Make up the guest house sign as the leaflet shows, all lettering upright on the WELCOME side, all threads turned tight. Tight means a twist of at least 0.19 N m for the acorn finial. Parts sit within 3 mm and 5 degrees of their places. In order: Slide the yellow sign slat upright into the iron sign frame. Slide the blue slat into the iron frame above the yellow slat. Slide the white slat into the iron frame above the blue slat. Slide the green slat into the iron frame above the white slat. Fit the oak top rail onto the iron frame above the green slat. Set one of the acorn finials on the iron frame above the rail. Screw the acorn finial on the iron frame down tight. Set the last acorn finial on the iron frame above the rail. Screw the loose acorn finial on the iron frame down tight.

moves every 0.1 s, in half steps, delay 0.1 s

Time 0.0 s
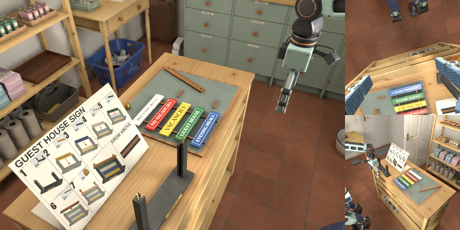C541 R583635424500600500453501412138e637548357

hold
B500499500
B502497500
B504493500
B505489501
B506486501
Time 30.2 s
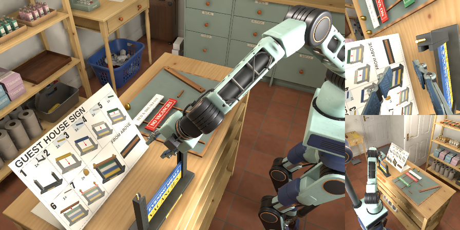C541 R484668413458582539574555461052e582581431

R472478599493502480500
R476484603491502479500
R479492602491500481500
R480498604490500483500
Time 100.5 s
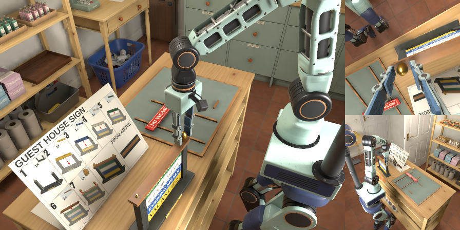C541 R505660412500600500453500412038e582549426

R499500502499392502500
R500500500499392502500
R500500500500390500500
R500500500500392500500
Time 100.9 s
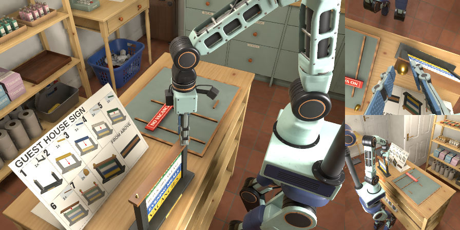C541 R505660412500600500532500405038e582549426

R500500500500394500500
R500500500500394500500
R500500500500392500500
R500500500500390500500
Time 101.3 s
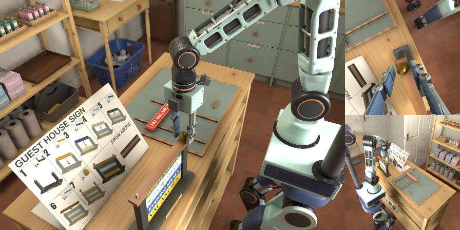C541 R505660412500600500590500457038e581549427

R502500501499394502500
R500500500499392502500
R500500500500406500500
R500500500500446500500
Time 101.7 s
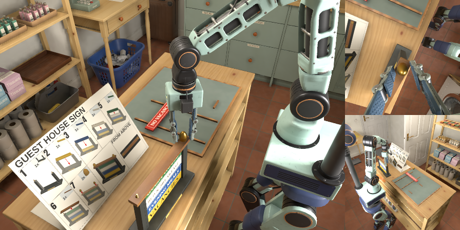C541 R505660412500600500594500535038e582549428

R500500500
hold
R500500500500500500476
R500500500
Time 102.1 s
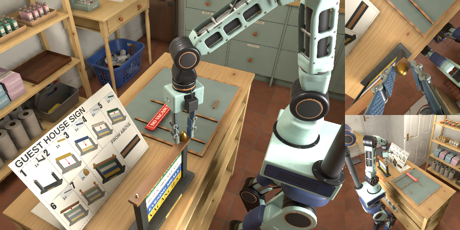C541 R505660412500600500587500549038e582549428

hold
hold
hold
hold
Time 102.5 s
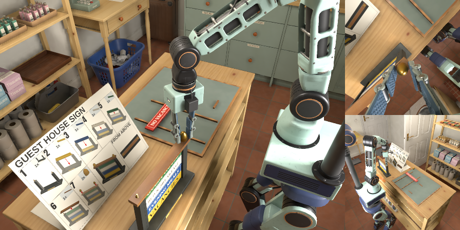C541 R505660412500600500587500549025e582549428

hold
hold
R500500500500514500500
R500500500500554500500
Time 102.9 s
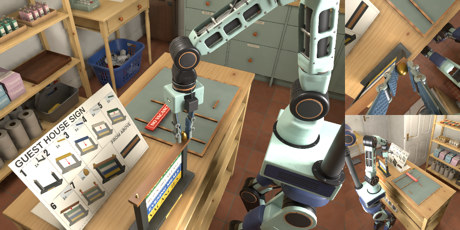C541 R505660412500600500589500545025e582549428

R500500500500592500500
R500500500501606498500
R500500500501606498500
R500500500500608500500
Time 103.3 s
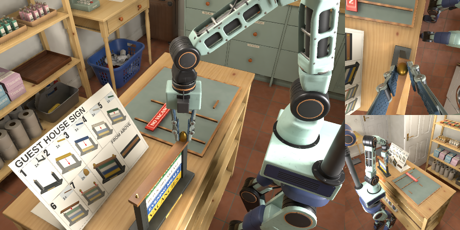C541 R505660412500600500597500474025e582549427

R500500500500608500500
R500500500500608500500
R500500500500608500500
R500500500500608500500
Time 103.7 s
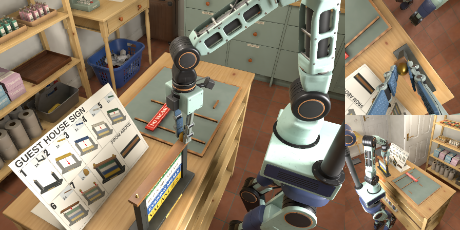C541 R505660412500600500548500412025e582549426

R500500500501608498500
R500500500501608498500
R500498500500608500500
R500498500500606500500
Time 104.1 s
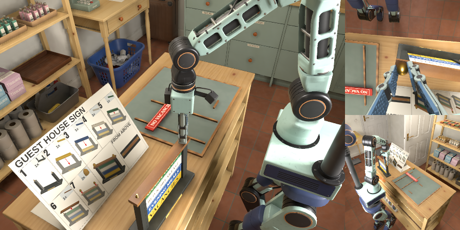C541 R505660412500600500469500405025e582549426

R500498500500606500500
R500498500500608500500
R500498500500608500500
R500498500500608500500
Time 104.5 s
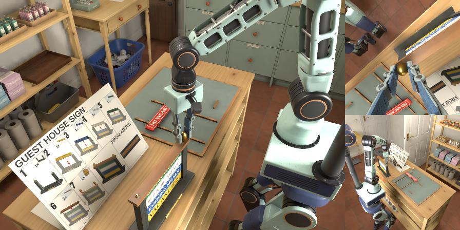C541 R505660412500600500410500455025e582549425

R500498500500610500500
R500498500501608498500
R500498500501608498500
R500498500502608501500
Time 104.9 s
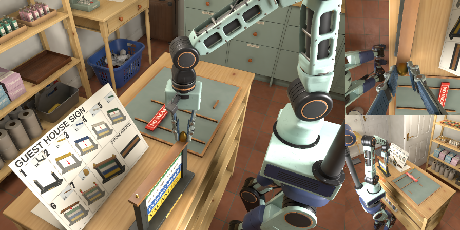C541 R505660412500600500406500534025e582549424

R500498500502610501500
R500498500500608500500
R500498500500594500500
R500498500500554500500
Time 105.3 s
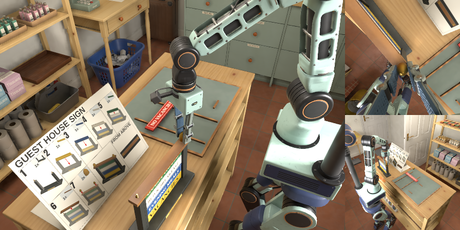C541 R505660412500600500457500590024e582549424

hold
R500498500500502500500
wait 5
R500496500
hold
hold
R500496500500500500513
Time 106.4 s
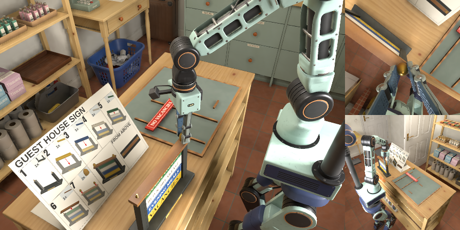C541 R505660412500600500463500593024e582549424

hold
hold
hold
R500502500500488500500
